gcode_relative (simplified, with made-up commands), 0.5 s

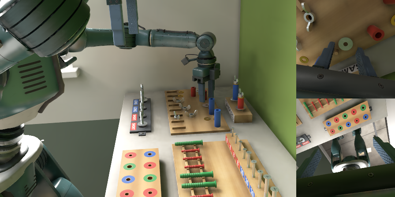R 349 -50 1229, 0 0 -100, 0 -100 0, 110. L 500 461 895, 0 0 -100, 57 82 0, 46. Base. Camera 512 -681 1333, -19 92 -36, 98 18 -7

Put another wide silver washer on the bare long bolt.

T2 G91 G1 X0.1 Y0.5 Z-9.2
